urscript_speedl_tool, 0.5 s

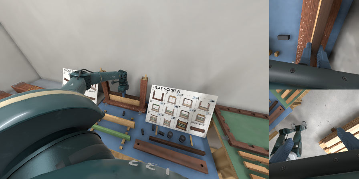R 543 103 -143, 0 100 0, 75 0 -67, 110. L -93 532 603, 0 100 0, 31 0 95, 15. Base. Head 42 38. Camera 648, 0 61 79, 100 0 0

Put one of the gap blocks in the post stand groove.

speedl(in_tool([0.000, 0.000, 0.000, 0.00, 0.00, 0.00]), a=5) # right
rq_move(0) # right
speedl(in_tool([0.000, 0.000, 0.000, 0.00, 0.00, 0.00]), a=5) # left
rq_move(176) # left
set_base([0.000, 0.000, 0.000])
set_head([0.00, 0.00])
